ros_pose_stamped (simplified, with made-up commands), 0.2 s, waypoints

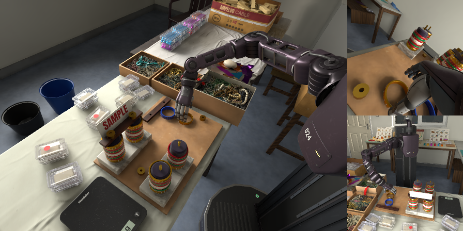R 431 -286 60, -13 6 -99, 29 96 2, 78, tips 13 -6 104, 18 85 105, 3 84 106, -11 86 102, -23 84 88. Base. Camera 497 326 693, -1 -68 -73, -99 -7 8
pose: {position: {x: 0.4311, y: -0.2857, z: 0.0601}, orientation: {x: -0.144, y: -0.987, z: -0.019, w: 0.067}}
gripper: {position: 0.0777}
thumb: {thumb_x: 0.0129, thumb_y: -0.0058, thumb_z: 0.1043}
index: {index_x: 0.0176, index_y: 0.0846, index_z: 0.1054}
middle: {middle_x: 0.0033, middle_y: 0.0845, middle_z: 0.1055}
ring: {ring_x: -0.0110, ring_y: 0.0856, ring_z: 0.1025}
little: {little_x: -0.0230, little_y: 0.0838, little_z: 0.0880}
base: {forward: 0.0000, left: 0.0000, turn_left: 0.000}

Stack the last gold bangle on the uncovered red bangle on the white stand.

pose: {position: {x: 0.4310, y: -0.2863, z: 0.0396}, orientation: {x: -0.149, y: -0.986, z: -0.018, w: 0.067}}
gripper: {position: 0.0787}
thumb: {thumb_x: 0.0128, thumb_y: -0.0058, thumb_z: 0.1042}
index: {index_x: 0.0176, index_y: 0.0856, index_z: 0.1053}
middle: {middle_x: 0.0028, middle_y: 0.0851, middle_z: 0.1055}
little: {little_x: -0.0231, little_y: 0.0847, little_z: 0.0879}
base: {forward: 0.0000, left: -0.0006, turn_left: 0.000}
